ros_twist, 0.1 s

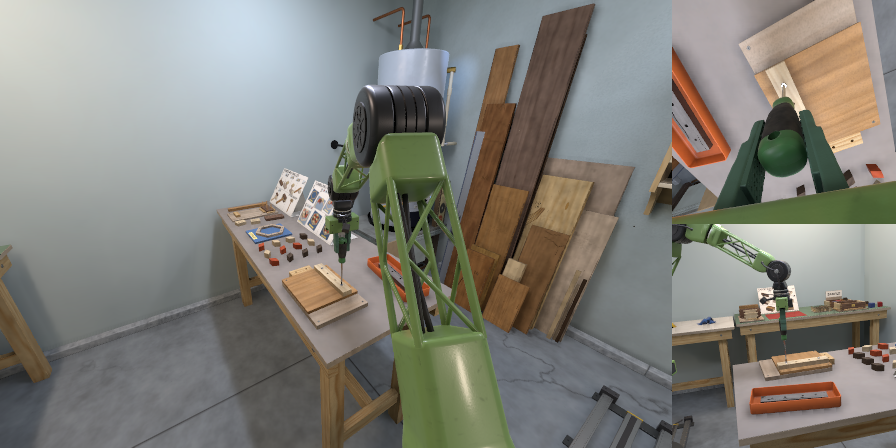R 884 -5 202, 0 0 -100, -20 98 0, 32. Base. Camera 31 177 670, 91 -17 -38, -19 -98 0

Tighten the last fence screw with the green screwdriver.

twist: {linear: {x: 0.000, y: 0.000, z: 0.040}, angular: {x: 0.00, y: 0.00, z: 0.35}}
gripper: {position: 0.023}
cmd_vel: {linear: {x: 0.000, y: 0.000}, angular: {z: 0.00}}
